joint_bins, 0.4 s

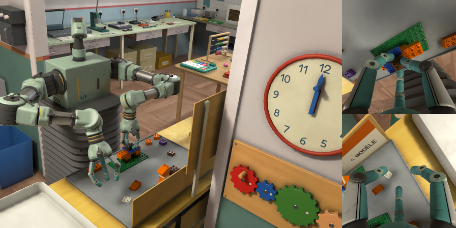R joints 103 51 -108 112 -138 82 18, 568 -276 933, 48 -6 -88, -80 -45 -40, 59, tips 0 -37 147, 33 19 147, -33 19 147. L joints 90 14 -92 111 -125 108 -26, 400 -2 898, 0 1 -100, 2 -100 -1, 23, tips 0 12 146, 21 -8 150, -22 -9 151. Torso joints 323. Base. Camera 1359 -931 1723, -55 71 -44, 76 64 8

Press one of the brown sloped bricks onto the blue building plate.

128 128 128 129 128 128 128 106 128 128 128 128 128 128 128 128 128 135 128 133 128 134 133 129 66 128 136 128 135 124 127 122 124 127 128 128 128 128
